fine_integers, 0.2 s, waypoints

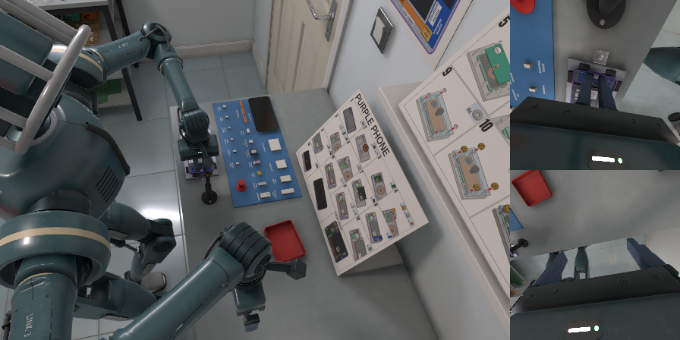R 356 -320 282, 0 0 -100, 0 -100 0, 110. L 328 164 25, 0 1 -100, -100 1 0, 13. Base. Camera 302 -531 1004, 16 55 -82, 97 -22 4
35626,-32006,28164,-31402,-4,-45,11000,32766,16403,2471,-22002,22270,126,1311,0,0,0

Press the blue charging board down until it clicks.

35846,-31960,28140,-31407,-6,-3,11000,32765,16410,1132,-22038,22302,197,1312,24,-14,-5
